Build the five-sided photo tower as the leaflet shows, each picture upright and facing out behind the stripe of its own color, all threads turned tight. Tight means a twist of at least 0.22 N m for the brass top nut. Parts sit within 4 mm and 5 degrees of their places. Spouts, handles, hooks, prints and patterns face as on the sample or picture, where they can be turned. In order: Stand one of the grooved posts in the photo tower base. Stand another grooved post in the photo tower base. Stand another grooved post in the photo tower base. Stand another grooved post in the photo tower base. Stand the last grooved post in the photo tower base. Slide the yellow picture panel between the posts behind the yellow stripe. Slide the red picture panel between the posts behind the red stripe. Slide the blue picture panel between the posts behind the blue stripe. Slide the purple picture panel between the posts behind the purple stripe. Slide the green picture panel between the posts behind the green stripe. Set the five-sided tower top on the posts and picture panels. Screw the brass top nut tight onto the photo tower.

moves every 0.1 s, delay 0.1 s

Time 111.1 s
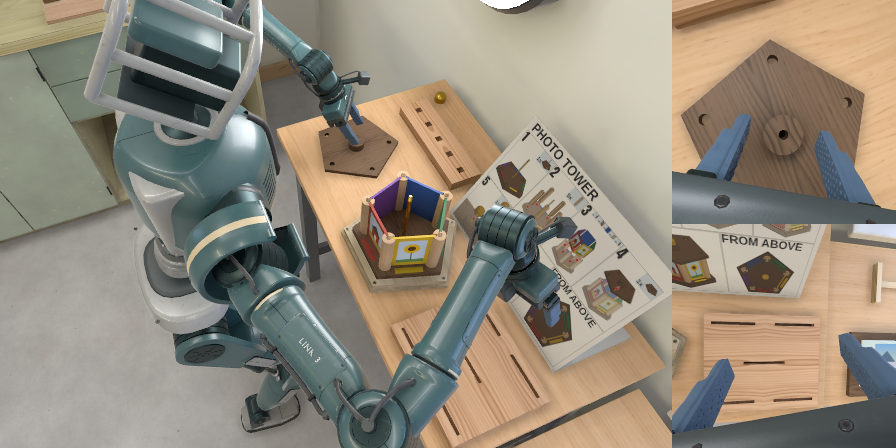C556 R576698340538592498557475422096e511667284 L513750480545589490479500402059e431680530

L499522498
L499515500
L499507500
L500502499
hold
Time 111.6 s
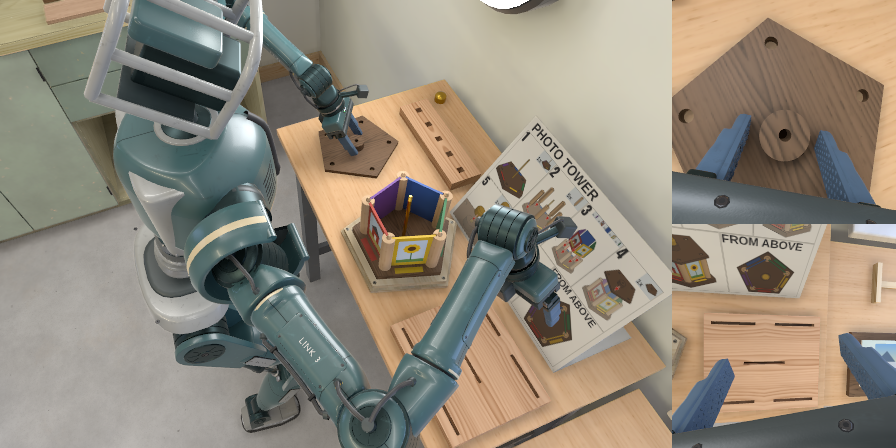C556 R576698340538592498557475422096e511667284 L513757480545589490479500402059e433683530

L500500500500501500460
L500500501500501500460
L500500501500500500460
L500500500500500500460
L500500499500500500460
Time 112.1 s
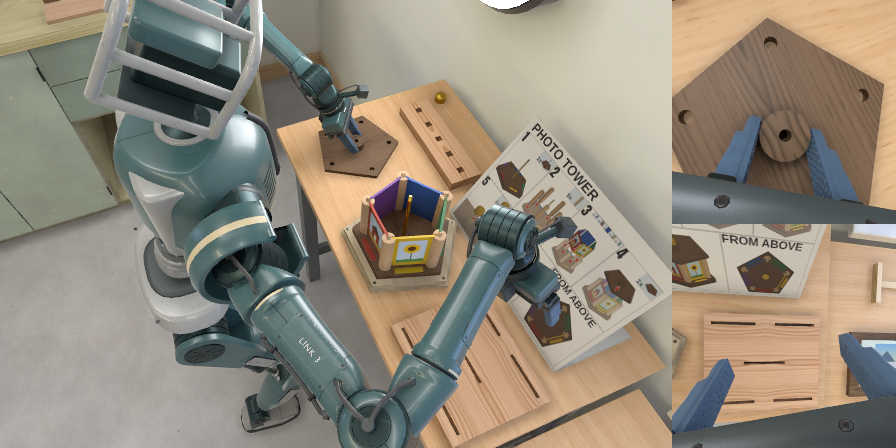C556 R576698340538592498557475422096e511667284 L513757480545589490478500402042e433683530

L500500499500500500490
L500500500500500500490
L500500500500500500490
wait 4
L500492500
L501482499
L502468498500499500500e498487501
L502458496500498500500e497483502
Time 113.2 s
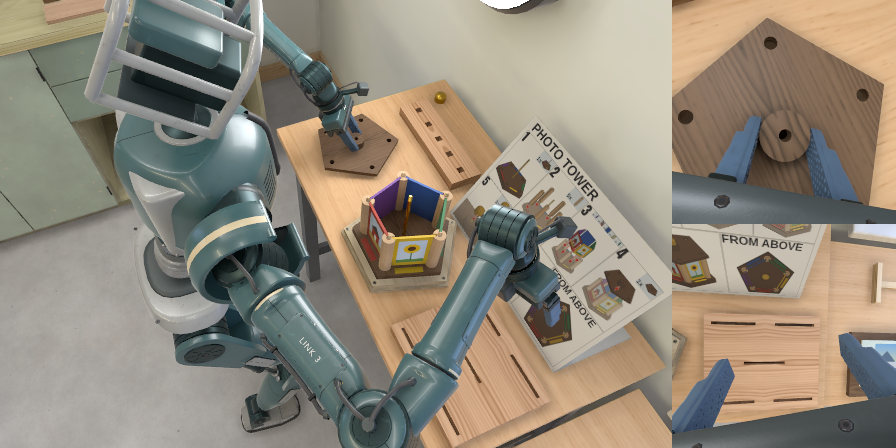C556 R576698341538592498557475422096e511667284 L513753479545589490478500402041e432681530

L503449491500497499500e501482501
Re500501500 L505446485499497499500e509482499
Re499497500 L508447478499497500500e520481497
L510450472500496500500e530480494
L512455464500496500500e540476489
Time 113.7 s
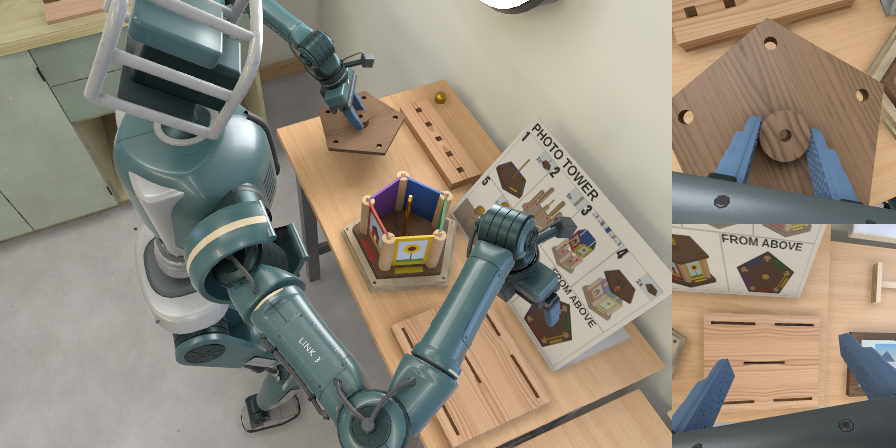C556 R576698340538592498557475422096e511666284 L515726472545589492484499401041e439670529

L514461458500496500500
L515468454500496500500
L516474451499495499500
L516479448499495499500
L517483446500496500500e550479459
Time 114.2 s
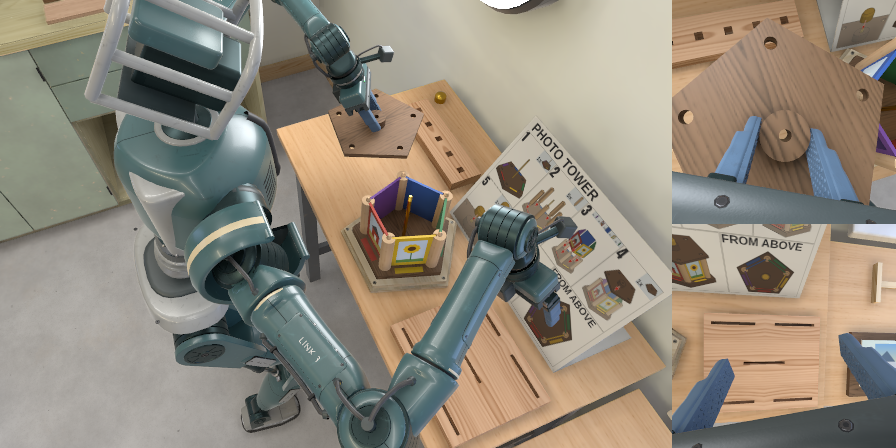C556 R576698341538592498557475422096e511666284 L523708448545589496493500400041e467658515

L517485446500496500500e545480455
L517486446500496499500e540483451
L516488446500497499500e534486450
L516491448500497499500e529490450
L514501454e524498456
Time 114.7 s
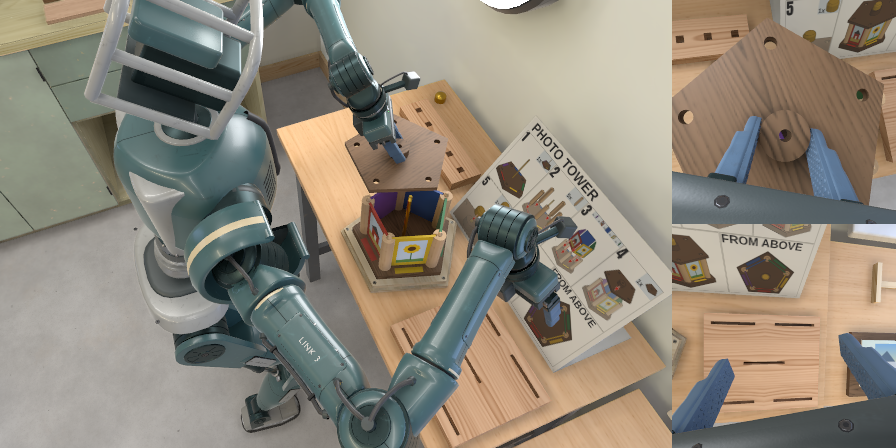C556 R576699340538592498557475422096e511666284 L532701419545589501500500400041e488650489

L511512464499499499500e518504465
L506518480
L502518493500500500500
L500510499500500500500
L500503501
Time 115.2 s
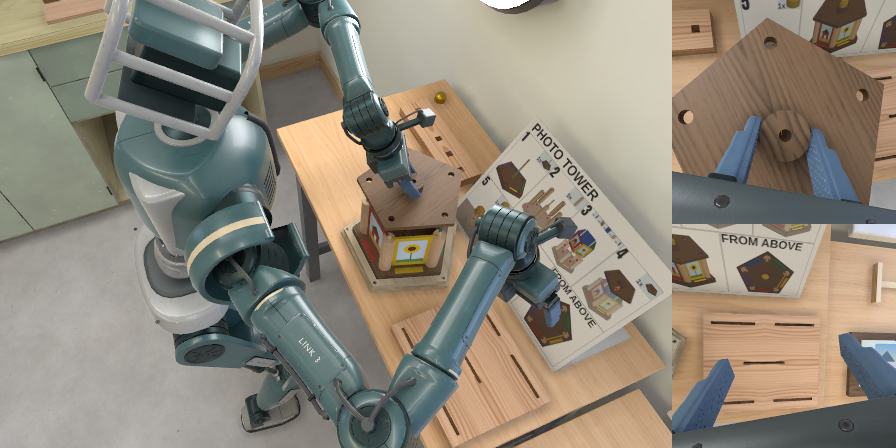C556 R576699340538592498557475422096e511666284 L536708406545589501502500400041e494653479

hold
hold
L500502501
L500504502
L500505502
L500506501
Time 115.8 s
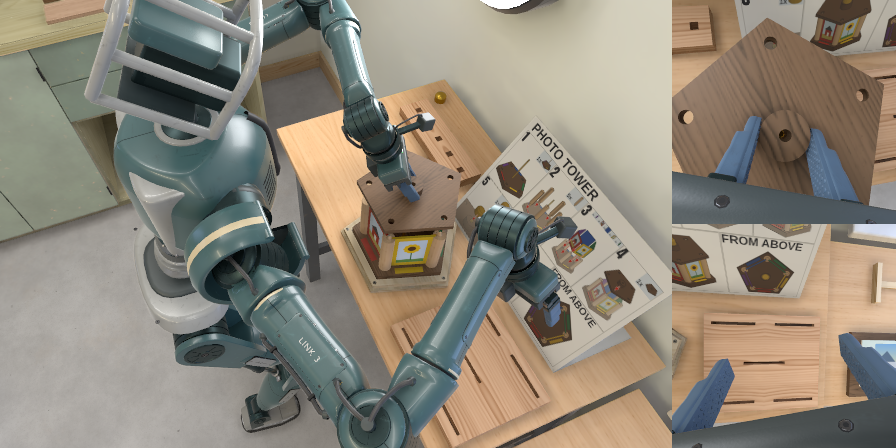C556 R576698340538592498557475422096e511666284 L536710407546589501502500400041e494654479

L499506500
L499505500
L500503500
hold
hold
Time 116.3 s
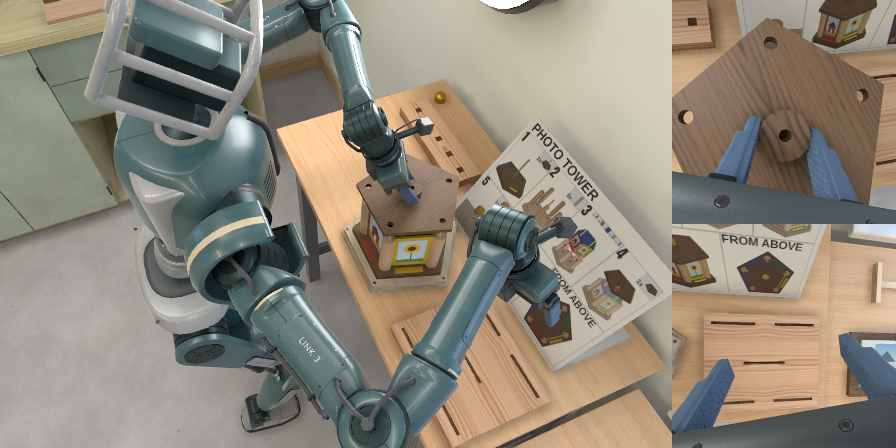C556 R576698340538592498557475422096e511666284 L536713407545589501502500400041e494655479

hold
L500506500
L500514500
L499517500501500500500
L499518500
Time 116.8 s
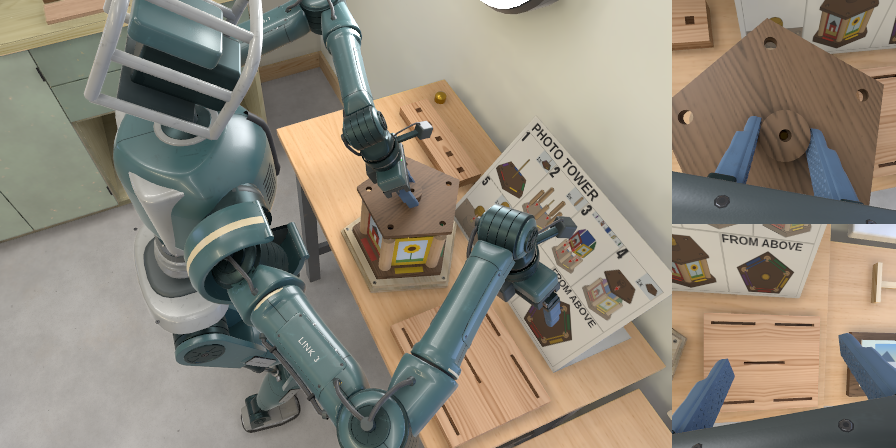C556 R576698341538592498557474422096e511666284 L536715407547588501503500400041e495656479

L499523500
L499527500
hold
hold
hold
L498519500
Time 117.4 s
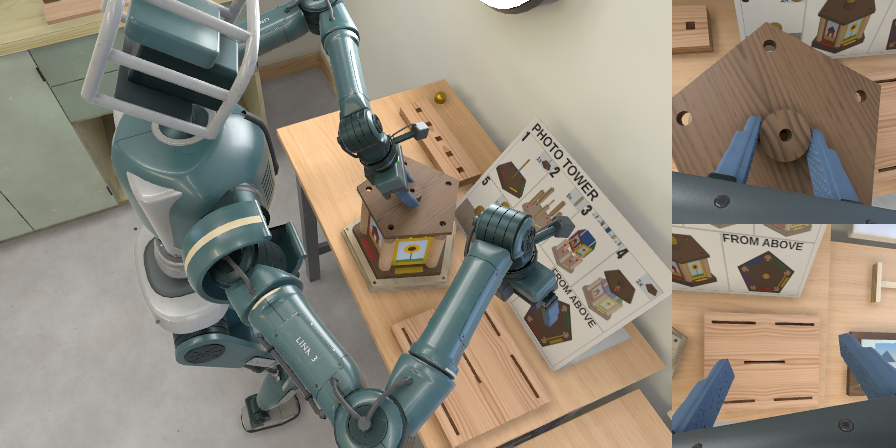C556 R576698341538592498557474422096e511666284 L536715407550587501503500400041e495657479

L498512500
L498505500
L498499500
L500489500
hold
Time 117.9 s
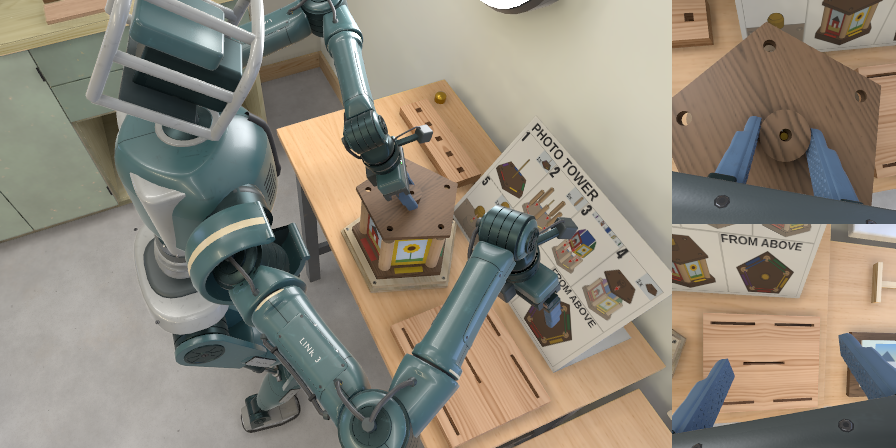C556 R576699340538592498557475422096e511666284 L536715407545589502502501400041e495656479

hold
hold
L500499500500500499500
L499499500499500498500
L500499500499501497500
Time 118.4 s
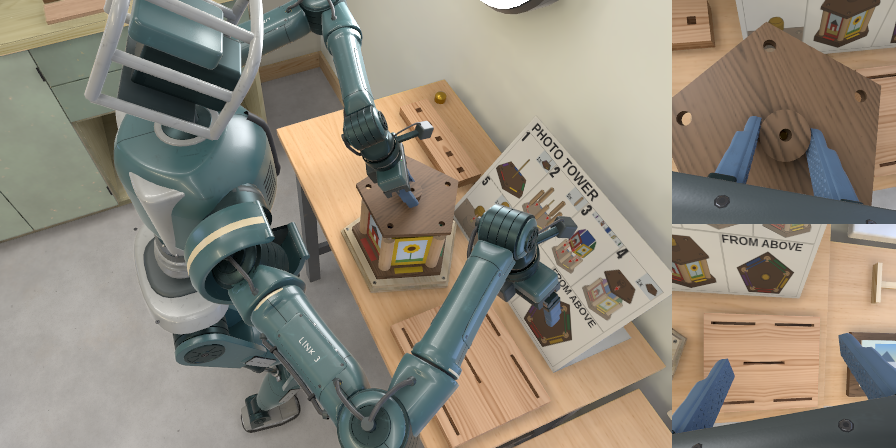C556 R576698340538592498557475422096e511666284 L536714407546589502502500400041e495656479

L500499500500501496500
L500499500500500497500
L500499500500500497500
hold
hold
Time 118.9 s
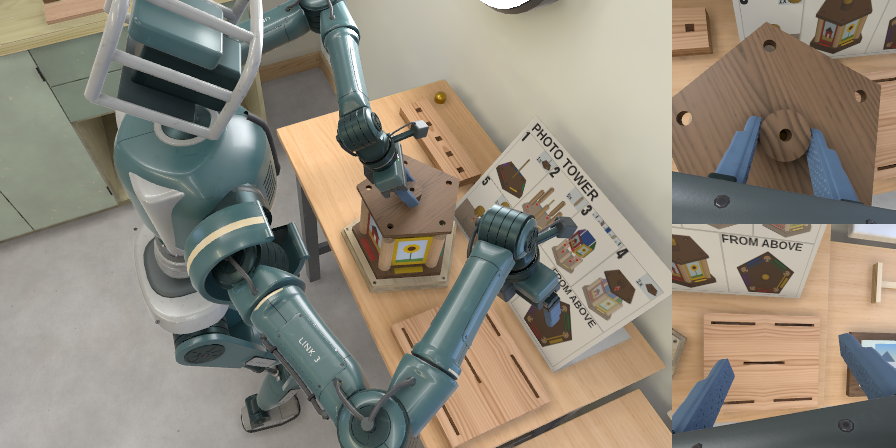C556 R576698340538592498557475422096e511666284 L536714407551586500502500400041e494656480

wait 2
L499500499
L499502499
L499504500
L500505500
L500505500
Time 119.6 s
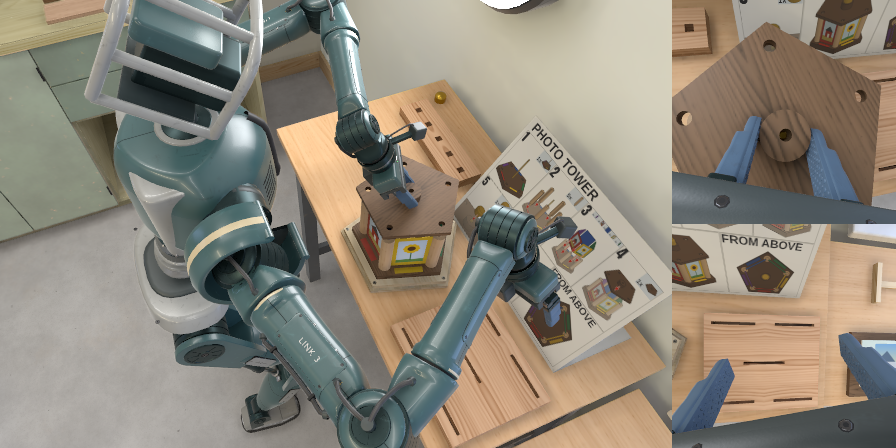C556 R576698340538592498557475422096e511666284 L536715407551586501502500400041e495657480

hold
hold
hold
L500502500
L500506500
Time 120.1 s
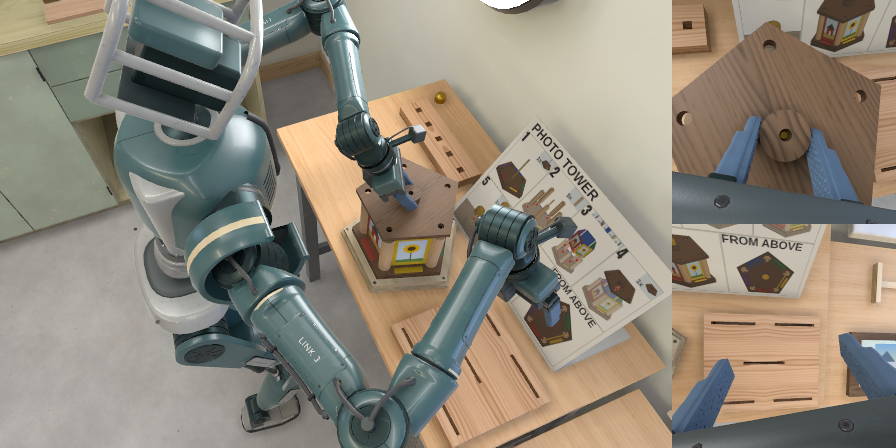C556 R576698340538592498557475422096e511666284 L536717406551586500502500400041e495657480

L499508500e501502499
L499508500e501502499
L500508500e501502499
L500507500
hold
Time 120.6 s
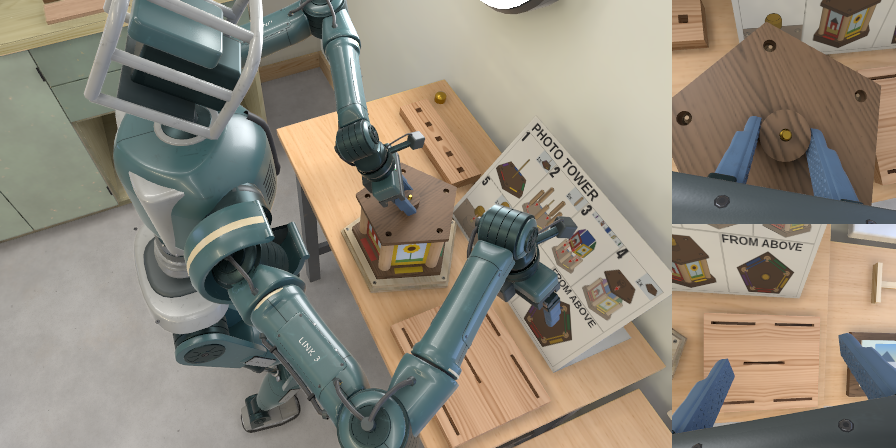C556 R576698340538592498557475422096e511666284 L536722406551586500502500400041e495659479

L499501500
hold
hold
L500501500
L500502500
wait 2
L500501500
L500500500499500500515
hold
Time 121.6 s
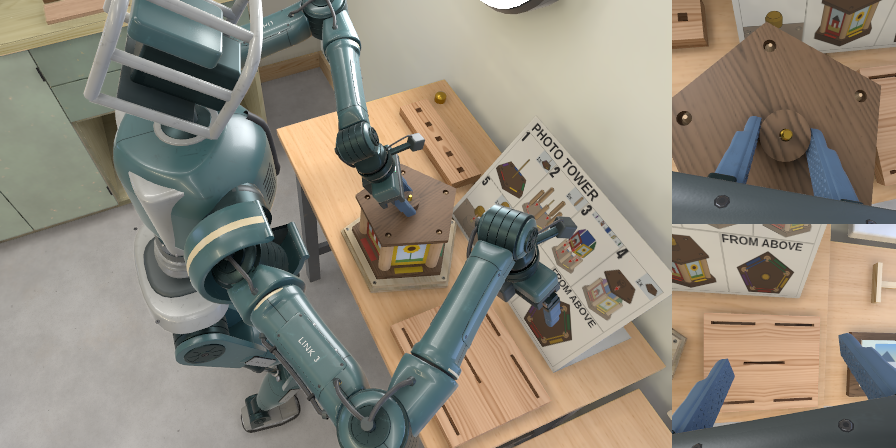C556 R576699340538592498557475422096e511666284 L536722406551586501502500400041e495659479

hold
hold
hold
hold
L500492500
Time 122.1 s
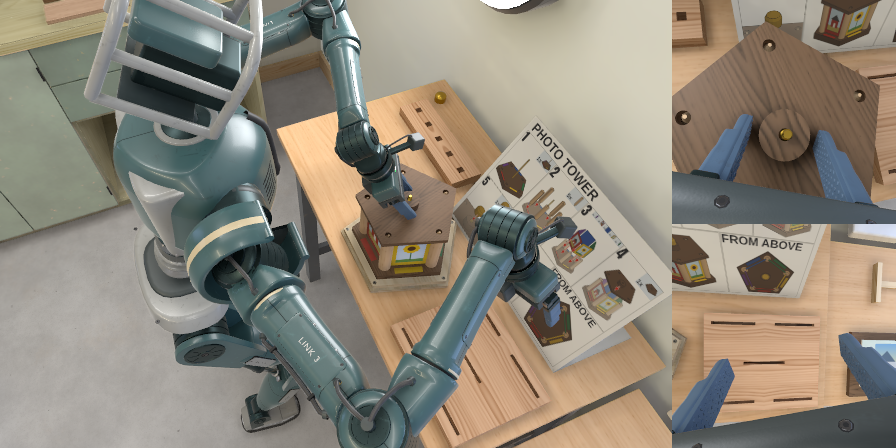C556 R576698340538592498557475422096e511666284 L536722406551586500502499400056e495659479

L500483500
L500476501
L501474504
L507481519500499500500
L512491536500498500500
